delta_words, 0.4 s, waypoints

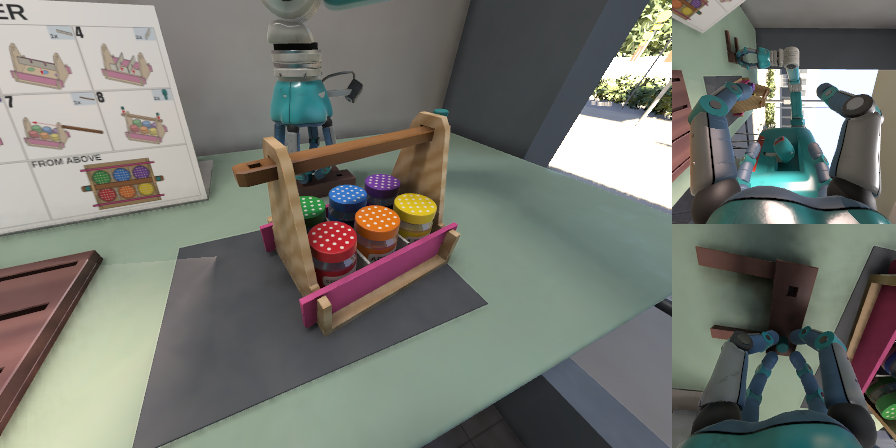R -46 156 341, 1 100 0, -24 0 -97, 22, tips 0 -17 124, 18 0 123, 0 18 123, -19 0 123. L -390 -29 82, 83 1 56, -39 -70 59, 91, tips 0 53 123, 52 0 123, 0 -52 124, -53 0 123. Base. Head -24 38. Camera 185, 0 62 79, 100 0 0

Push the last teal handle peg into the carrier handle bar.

R down 4 tipleft 1 close 15t500507500i491500500m500492500r509500500 L right 1 tipleft 1 open 1t500501500i500500500m500500500r500500500 B501500500
